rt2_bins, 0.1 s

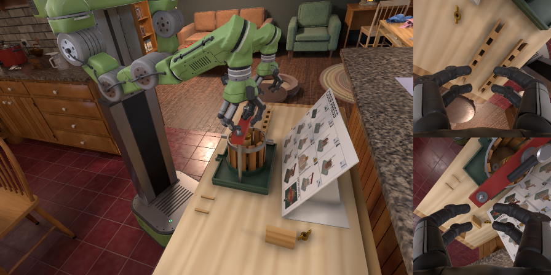R 631 -47 292, 4 -1 -100, 34 94 0, 35, tips 18 -26 131, 18 25 131, -18 26 131, -18 -26 130. L 482 378 193, 0 0 -100, -59 -80 0, 34, tips 18 25 131, 18 -25 130, -18 -25 131, -18 25 131. Base. Camera 956 -526 668, -58 58 -58, 75 65 -11

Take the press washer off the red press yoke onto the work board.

0 128 128 128 128 129 127 184 128 128 128 128 128 128 128 128 128 128 128 128 128 128 128 128 128 128 186 128 128 128 128 128 128 128 128 128 128 128 128 128 128 128
